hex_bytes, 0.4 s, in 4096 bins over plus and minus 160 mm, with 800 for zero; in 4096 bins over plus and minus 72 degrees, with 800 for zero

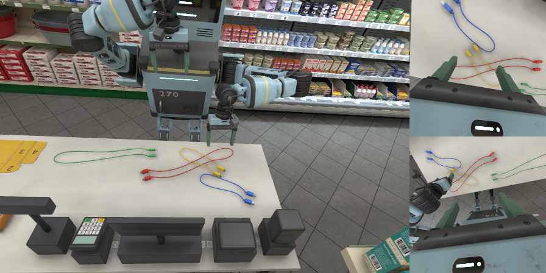R -81 336 675, 5 100 -3, -100 5 -5, 90. L 122 625 637, 2 97 -25, -99 -1 -13, 89. Base. Camera 1665, 6 68 73, 100 -9 0

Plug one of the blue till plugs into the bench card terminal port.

900928BE69448A476264A9F767F9E385E79F65566B800800800
